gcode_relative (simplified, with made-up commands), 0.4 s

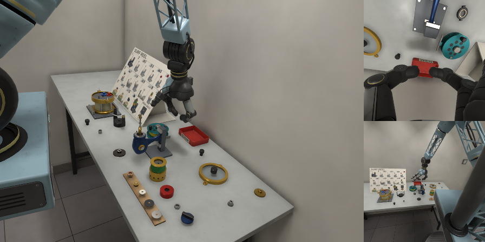R 621 302 146, 16 10 -98, -31 95 5, 19, tips 0 -22 158, 30 124 157, 0 20 161, -30 124 157. Camera 199 -487 603, 43 77 -47, 90 -43 11

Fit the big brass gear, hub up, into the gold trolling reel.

G91 G1 X49.9 Y-99.7 Z-0.4 A-0.4 B1.1 C-5.0 S19.0
